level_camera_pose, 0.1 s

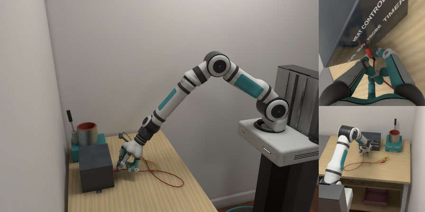R -190 726 1054, -59 75 -28, 78 62 0, 39, tips 0 28 100, 16 -5 147, 16 22 108, -16 21 108, -15 -5 147. Base. Camera 773, 0 37 93, 100 1 0
R452682514441575472578562500039t500500500i500500500m500500500r500500500l500500500 B500500500

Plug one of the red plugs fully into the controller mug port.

R453682514445578471581559505038l500501499
